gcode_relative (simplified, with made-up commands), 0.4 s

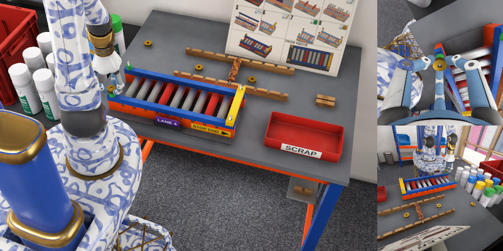R 329 94 102, -1 0 -100, 67 -74 -1, 24, tips 0 -20 146, 16 10 146, -19 9 145. Base. Camera -529 -518 1077, 61 25 -75, 36 -93 -1

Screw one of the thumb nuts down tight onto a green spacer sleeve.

G91 G1 X0.2 Y-0.1 Z-0.3 A0.0 B-0.5 C-48.4 S8.4
M100 (thumb) 0.0 0.2 -0.9
